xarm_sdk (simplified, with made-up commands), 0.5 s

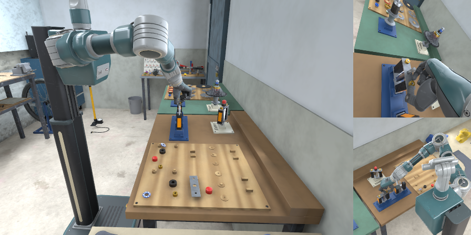R 452 119 105, 0 0 -100, 52 85 0, 6, tips 18 32 106, 18 62 108, 7 44 73, -10 41 63, -21 39 58. Base. Camera 498 -869 440, -6 92 -38, 100 7 1
arm.set_servo_cartesian([452.2, 118.6, 105.0, -179.9, 0.1, 148.4])
arm.set_gripper_position(57)
arm.move_thumb(17.7, 31.6, 106.0)
arm.move_index(18.2, 62.5, 108.0)
arm.move_middle(6.5, 43.5, 72.7)
arm.move_ring(-9.7, 41.4, 62.9)
arm.move_little(-21.3, 39.1, 57.6)
base.move(0.0, 0.0, 0.0)

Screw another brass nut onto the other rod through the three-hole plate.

arm.set_servo_cartesian([451.9, 118.3, 104.7, -180.0, 0.1, 146.6])
arm.set_gripper_position(0)
arm.move_thumb(17.7, 36.6, 106.0)
arm.move_index(18.2, 57.5, 108.0)
arm.move_middle(6.5, 43.6, 73.9)
arm.move_ring(-9.7, 40.8, 65.3)
arm.move_little(-21.2, 39.1, 58.8)
base.move(-0.1, -0.1, 0.0)
